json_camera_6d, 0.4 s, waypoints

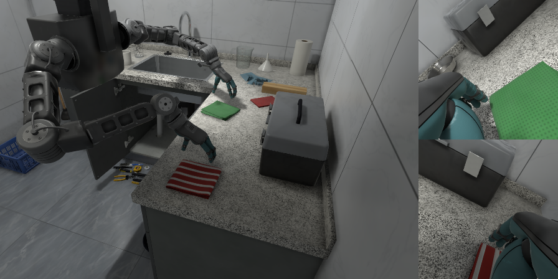R -40 44 923, 4 75 66, 93 21 -29, 96, tips 15 -12 123, 21 106 124, 4 106 125, -13 107 122. L 74 -248 1362, -1 83 55, -84 -31 45, 96, tips 15 12 123, 21 -106 124, 4 -106 125, -13 -107 122. Base. Camera 632, 3 -82 -57
{"right": {"position": [-0.040, 0.044, 0.923], "rotation": [0.355, -0.631, 0.690, 0.934, 0.211, -0.287], "gripper": 0.096, "thumb": [0.015, -0.012, 0.123], "index": [0.021, 0.106, 0.124], "middle": [0.004, 0.106, 0.125], "ring": [-0.013, 0.107, 0.122]}, "left": {"position": [0.074, -0.248, 1.362], "rotation": [-0.548, 0.459, -0.699, -0.836, -0.308, 0.453], "gripper": 0.096, "thumb": [0.015, 0.012, 0.123], "index": [0.021, -0.106, 0.124], "middle": [0.004, -0.106, 0.125], "ring": [-0.013, -0.107, 0.122]}, "base": [0.000, 0.000, 0.000]}

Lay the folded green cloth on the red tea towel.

{"right": {"position": [-0.039, 0.043, 0.922], "rotation": [0.354, -0.631, 0.690, 0.935, 0.211, -0.287], "gripper": 0.096, "thumb": [0.016, -0.012, 0.123], "index": [0.021, 0.106, 0.124], "middle": [0.004, 0.106, 0.125], "ring": [-0.013, 0.107, 0.122]}, "left": {"position": [0.063, -0.217, 1.314], "rotation": [-0.548, 0.459, -0.699, -0.836, -0.308, 0.454], "gripper": 0.096, "thumb": [0.015, 0.012, 0.124], "index": [0.021, -0.106, 0.124], "middle": [0.004, -0.106, 0.125], "ring": [-0.013, -0.107, 0.122]}, "base": [0.000, 0.000, 0.000]}
